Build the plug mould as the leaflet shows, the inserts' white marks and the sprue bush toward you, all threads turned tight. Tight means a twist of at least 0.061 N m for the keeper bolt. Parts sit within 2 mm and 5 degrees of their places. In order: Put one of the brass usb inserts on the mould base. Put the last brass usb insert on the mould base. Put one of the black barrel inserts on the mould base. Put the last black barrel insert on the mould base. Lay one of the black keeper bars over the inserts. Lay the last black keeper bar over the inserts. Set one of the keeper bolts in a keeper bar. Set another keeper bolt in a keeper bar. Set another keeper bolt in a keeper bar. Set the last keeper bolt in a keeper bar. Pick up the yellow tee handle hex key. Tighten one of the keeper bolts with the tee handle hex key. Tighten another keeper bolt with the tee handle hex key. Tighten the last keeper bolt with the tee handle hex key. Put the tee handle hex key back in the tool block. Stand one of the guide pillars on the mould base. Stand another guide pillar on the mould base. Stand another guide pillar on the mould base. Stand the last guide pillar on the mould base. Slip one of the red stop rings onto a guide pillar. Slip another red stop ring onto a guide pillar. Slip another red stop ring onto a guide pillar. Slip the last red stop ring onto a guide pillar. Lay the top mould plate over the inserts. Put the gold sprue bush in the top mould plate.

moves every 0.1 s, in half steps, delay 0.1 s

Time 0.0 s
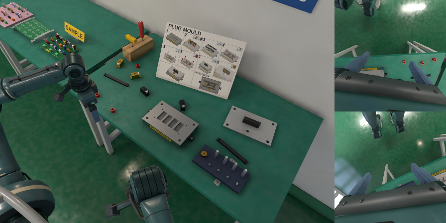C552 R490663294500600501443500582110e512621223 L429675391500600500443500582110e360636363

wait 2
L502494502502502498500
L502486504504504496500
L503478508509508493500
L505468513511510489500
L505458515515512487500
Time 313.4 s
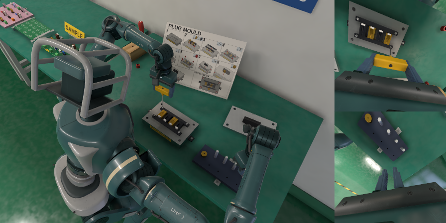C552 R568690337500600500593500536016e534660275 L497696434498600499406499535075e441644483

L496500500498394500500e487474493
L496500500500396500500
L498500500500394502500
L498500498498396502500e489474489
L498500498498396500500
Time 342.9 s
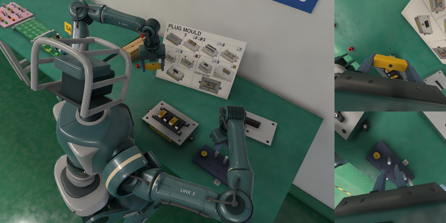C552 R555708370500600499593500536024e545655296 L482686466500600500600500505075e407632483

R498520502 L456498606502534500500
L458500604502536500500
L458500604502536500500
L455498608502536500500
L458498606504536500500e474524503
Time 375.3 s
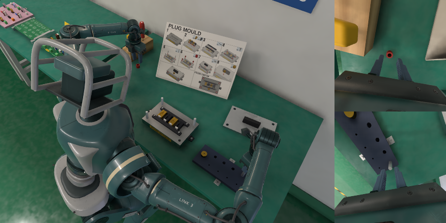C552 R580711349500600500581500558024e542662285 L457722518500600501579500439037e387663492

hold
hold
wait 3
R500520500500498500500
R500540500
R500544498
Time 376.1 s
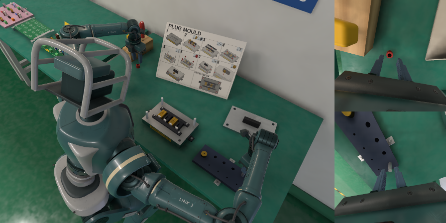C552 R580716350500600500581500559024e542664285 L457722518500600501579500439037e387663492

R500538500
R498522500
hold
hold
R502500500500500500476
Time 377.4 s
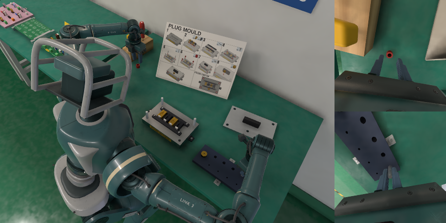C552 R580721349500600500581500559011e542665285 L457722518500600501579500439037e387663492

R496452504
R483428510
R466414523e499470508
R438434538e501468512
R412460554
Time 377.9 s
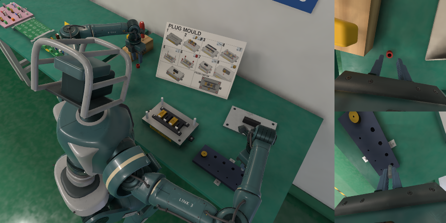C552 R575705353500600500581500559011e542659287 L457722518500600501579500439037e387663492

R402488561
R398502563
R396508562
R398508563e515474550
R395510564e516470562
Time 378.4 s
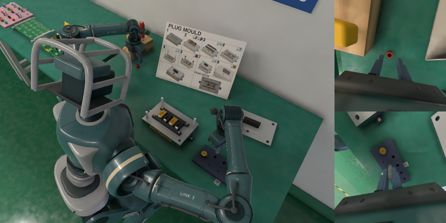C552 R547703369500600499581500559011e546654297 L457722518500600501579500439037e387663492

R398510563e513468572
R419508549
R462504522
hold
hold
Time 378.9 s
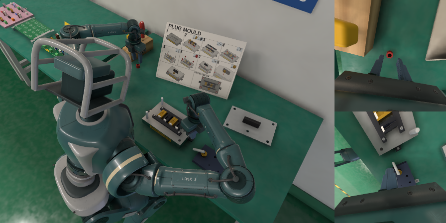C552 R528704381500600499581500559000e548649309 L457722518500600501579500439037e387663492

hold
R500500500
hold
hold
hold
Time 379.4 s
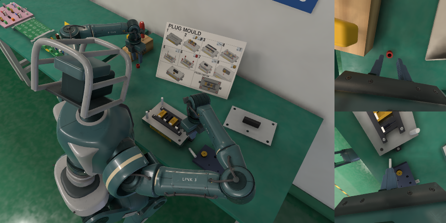C552 R528705381500600500581500559000e548649309 L457722518500600501579500439037e387663492

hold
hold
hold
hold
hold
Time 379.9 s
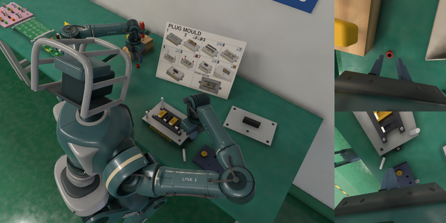C552 R528705381500600500581500559000e548649309 L457722518500600501579500439037e387663492

hold
R500500500500500500524
hold
hold
hold
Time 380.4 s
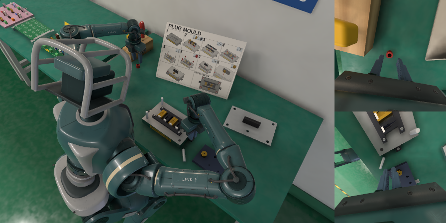C552 R528705381500600500581500559018e548649309 L457722518500600501579500439037e387663492

hold
hold
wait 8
R500490502508508505500 L495484485
R502480504519516512500 L491466469
R503476506536530520500 L487444451
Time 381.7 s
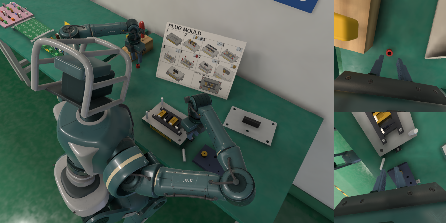C552 R528702381496600506584500554024e547650305 L456719515500600501579500439037e385663491

R505478509552544525500 L484434438
R505476511562550524500 L486446438
R509476513566550520500 L487470447
R511484511559544514500 L491500469
R511492507548534507500 L497520490
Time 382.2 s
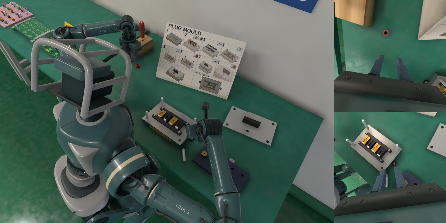C552 R530696384492579561599500513024e536666276 L453708501500600501579500439037e380664489

R508510505528518503500 L500518498
R502526500508506501500
R500520500
hold
hold
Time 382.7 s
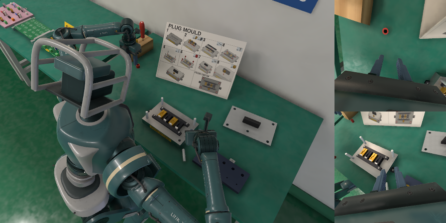C552 R531700384497571571600500504024e532670271 L453710501500600500579500439037e380665489

B499500500
B491503500
B476507500
L496500500 B463510500
B457511500
B460511500
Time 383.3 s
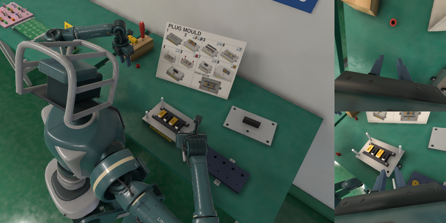C552 R517700379497571571600500504024e518670266 L439710496500600500579500439037e366665484

B472508501
B488503501
hold
hold
hold
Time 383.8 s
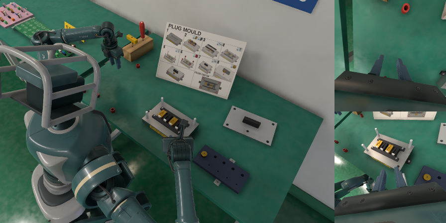C552 R510700377497571571600500504024e511670264 L432711493500600500579500439037e359665481

hold
hold
R513514495 L502482502
R525530488 L509466509
R538548482 L531474529
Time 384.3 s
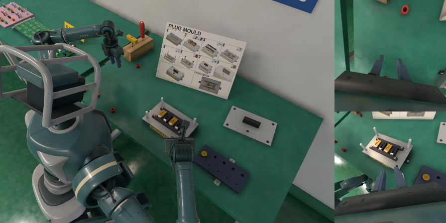C552 R513703376497571571600500505024e510671262 L433707494500600500579500439037e360664482

R544560480 L553494553
R538562484 L568516569
R525558488 L574530571
R513544495 L568536567500502500500e581482510
R502532498 L561538560
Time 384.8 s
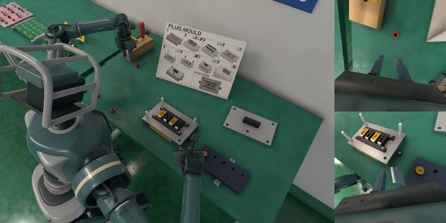C552 R521718372497571571600500505024e508674260 L450711511499600500579500438037e380657486

R500516500 L542542544500500498500
L526548527
L513542513
L504530504
L500516500
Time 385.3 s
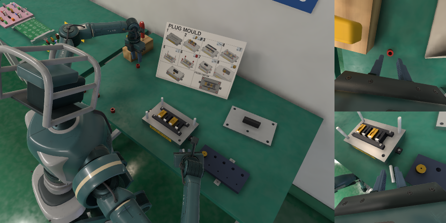C552 R521720372497571571600500504024e508675260 L456722518500600500579500438037e389660487

hold
hold
hold
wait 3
R500520500
R500540500502502500500
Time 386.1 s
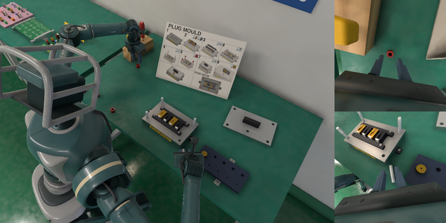C552 R521720372497571571600500504024e508675260 L456723518500600500579500438037e389660487

R500544500
R498536498
R500522498
R500508500
hold
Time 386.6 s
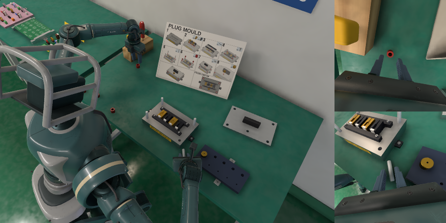C552 R521730372497570572600500504024e509676261 L456723518500600500579500438037e389660487

R498500500500500500476
hold
hold
hold
hold
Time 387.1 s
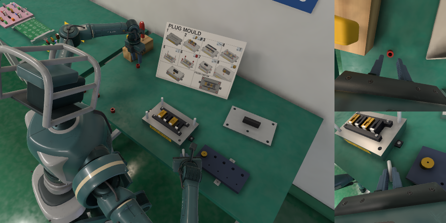C552 R521730372497570572600500504011e509676261 L456723518500600500579500438037e389660487

hold
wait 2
R502478500
R502456504496502500500
R503446510486512501500
R506450517472526501500e540472544
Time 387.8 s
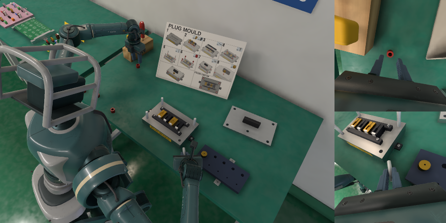C552 R521724373499572569600500502011e510674262 L456722518500600500579500438037e389660487

R506462517457540506500e563456576
R507476513447552509500e572444603
R507484511444556515500e565438617
R503484510446556521500
R497484510449556527500
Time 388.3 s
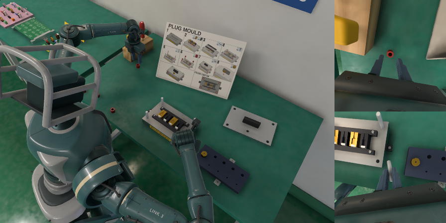C552 R523715376512595528591501459011e526660290 L456723518500600500579500438037e389660487

R495484510453556534500
R493482511456556540500
R489480513460556542500
R486478517465556547500
R486478521471554549500
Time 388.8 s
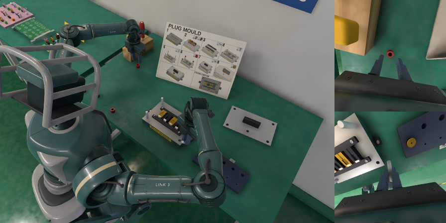C552 R520710380479597487556501417011e530655313 L456723518500600500579500438037e389660487

R488478525477554552500
R487482527483550551500
R491494527490540541500
R496508526495528528500
R496520516499516514500e503514508
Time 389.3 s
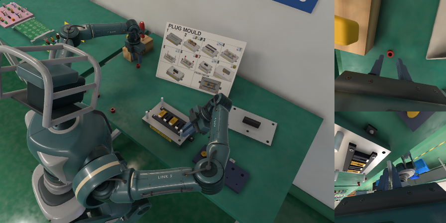C552 R517706387434575491515501401011e532663320 L456723518500600500579500438037e389660487

R497526506
R500516500
R500506500500500500500
hold
R500500500
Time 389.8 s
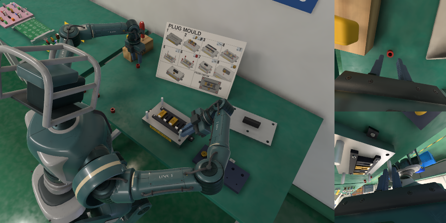C552 R517710388431572494510501400011e532664321 L456723518500600500579500438037e389660487

hold
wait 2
R500510500
R500522500
R498524500
R498518500
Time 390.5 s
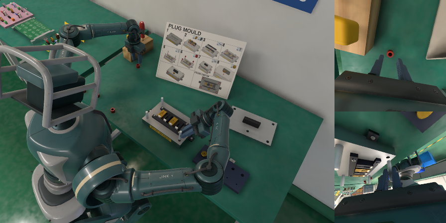C552 R517713388431572494510501401011e532666321 L456723518500600500579500438037e389660487

R500510500
hold
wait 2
R500502500
R500506500
R500508500
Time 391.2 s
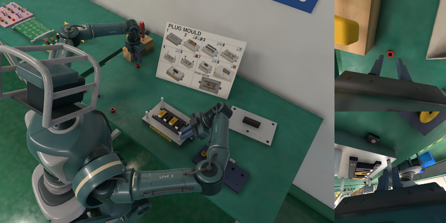C552 R517715388431572494510501400011e532666321 L456723518500600500579500438037e389660487

R500510500
R500510500
R500510500
R500510500
R500510500
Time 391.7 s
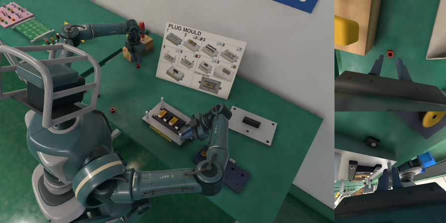C552 R517718388431572494510501400011e532668321 L456723518500600500579500438037e389660487

R500508500
hold
hold
R498502500500500498510
R498500500
hold
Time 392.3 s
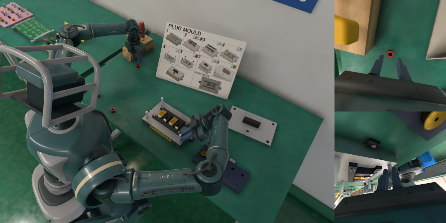C552 R517719388431572494510501401017e532668321 L456723518500600500579500438037e389660487

hold
hold
hold
hold
R502480500 L500522502
R502454498 L502544504
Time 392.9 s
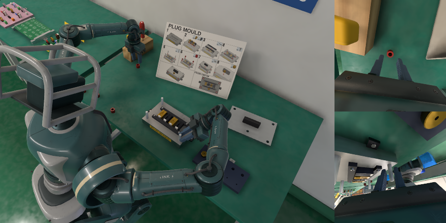C552 R517717388431572494510501401021e532667321 L456724518500600500579500438037e389661487

R502428496 L500548504
R505410486 L500538502500500500463
R518408464501500494500 L500522500
R528422442501500486500
R537448423502500474500e487460430
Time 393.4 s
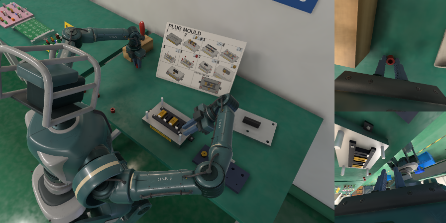C552 R521695380435576495510501400021e531657313 L456733519500600500579500438021e390663487

R544474414501500466500
R547488410502500462500
R547494408502498460500
R547496408502498458500
R549496410502500458500
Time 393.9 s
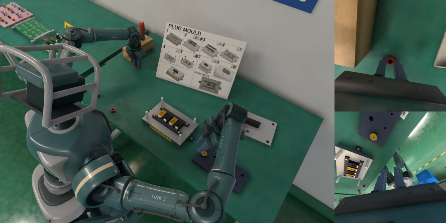C552 R533691356467594497510501401021e525654289 L456733519500600500579500438021e390663487

R549494412504500462500
R546494414503500466500
R540494421501500472500
R532494435500498480500
R522496454499498488500
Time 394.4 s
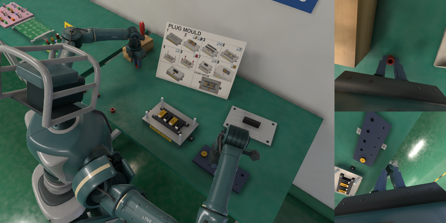C552 R545689334496600500510501401021e516660271 L456733519500600500579500438021e390663487

R515498469499500492500
R507498487
hold
R500500500500500500500
hold
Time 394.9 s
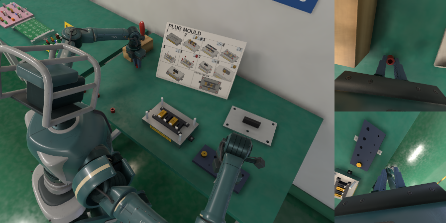C552 R547689330500600500510500401021e514662268 L456733519500600500579500438021e390663488

R500500500 L500496500
L500478500
L500454498
L505424486
L513406471
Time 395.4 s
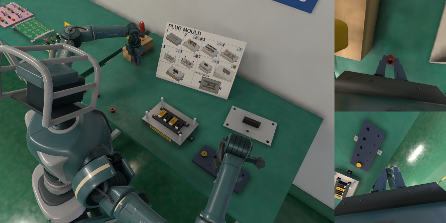C552 R547689330500600500510500401021e514662268 L457723518500600500579500439021e389660487

L523406448e507458491
L533420427e517458490
L543442408e523466490
L548464396e531470489
Re496494498 L549480390
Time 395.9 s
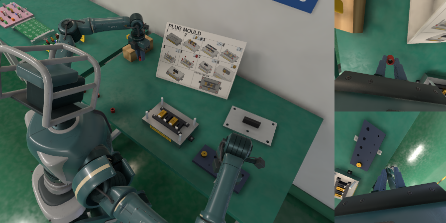C552 R547689330500600500510500401021e514662268 L467704497500600500579500439021e394650484

L551486388498500502500
L551488388
L551490390
L551490388
L551488390
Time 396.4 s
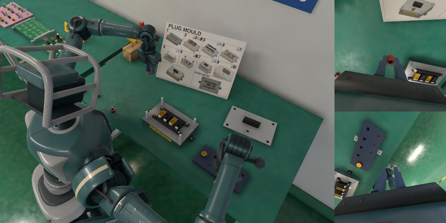C552 R547689330500600500510500401021e514661268 L482700466499600500579501439021e409644479

L550488394498500500500e566474464
L546494402e564478462
L535510425e551492471
L525530448e538504482
L515534473
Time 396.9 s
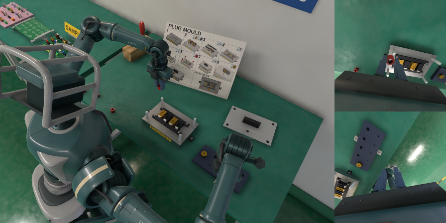C552 R547689330500600500510500401021e514661268 L494701443499600500579501439021e425640471

L505532490
L500518498
L500504500498500500500
hold
hold
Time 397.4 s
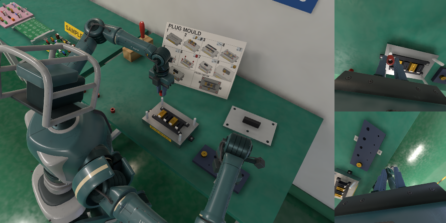C552 R547689330500600500510500401021e514661268 L494705442499600499579500439021e426642471

hold
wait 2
L500514502502500502500
L502526502
L504528500
L502524500
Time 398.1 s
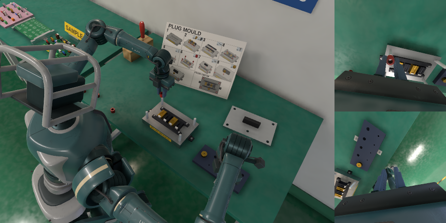C552 R547689330500600500510500401021e514661268 L495710442498600500579501439021e427644471

hold
L500504500
L500500500
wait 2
L500504500
L500508500
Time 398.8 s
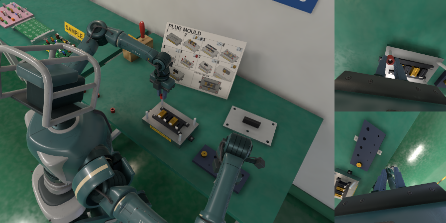C552 R547689330500600500510500401021e514661268 L495712442498600500579501439021e428645471

L500510500
L500508500
L500506500
hold
hold
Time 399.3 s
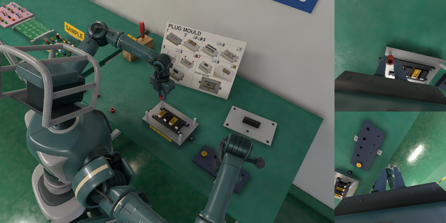C552 R547689330500600500510500401021e514661268 L495714442498600500579501439021e428646471

hold
L498516500
L498534500
L500542500
L500540500
L500530498
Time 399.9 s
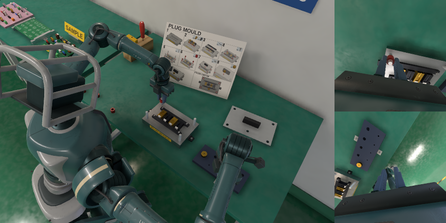C552 R547689330500600500510500401021e514661268 L495721442498600500579502439021e429649472

L500516500
L500506500
hold
hold
L500502500500500500510
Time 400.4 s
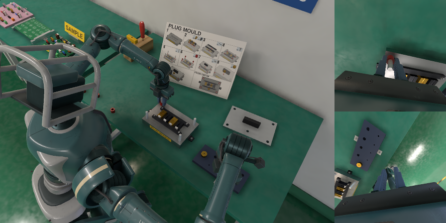C552 R547689330500600500510500401021e514661268 L495724442498600500579501439021e430650472

hold
L500500500
hold
hold
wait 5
L500476500
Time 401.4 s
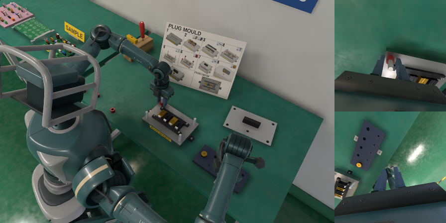C552 R547689330500600500510500401021e514661268 L495724442498600500579501439031e430650472

L500448500
L498418504
L491400513500502502505
L470408541500508502500e453462508
L451430570500512500500
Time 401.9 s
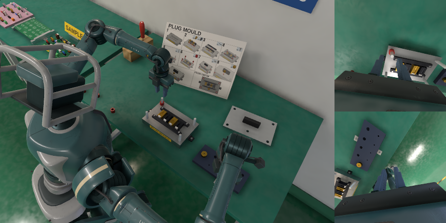C552 R547689329500600500510500401021e514661268 L492703447498600500577501437036e423642473

L439466589502518500500
L435494596502524500500
L432506598500526500500
L430508598500526500500
L432508600502528498500e418526522
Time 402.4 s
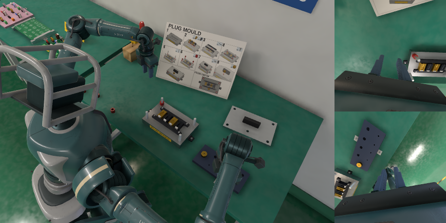C552 R547689330500600500510500401021e514661268 L473699472499600500562500421036e399647482

L432508600502530498500e422524515
L432508598502528500500
L432508598502526500500
L432508598502524500500
L437510590502520500500
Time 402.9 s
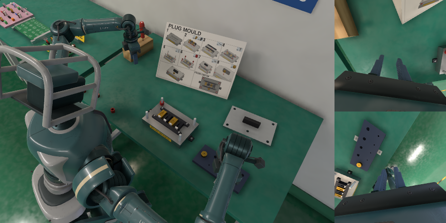C552 R547689330500600500510500401021e514661268 L453702499500600500539500408036e380655485

L451522572502514500500
L467536549502508502500
L483540527502504502500
L495534510
L500520500e498500500
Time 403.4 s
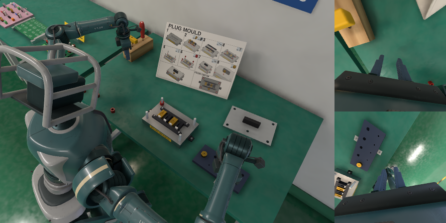C552 R547689330500600500510500401021e514661268 L445711511500600500532500405036e375660486

Le498492498
hold
L500500500
hold
B500498502
B500494506
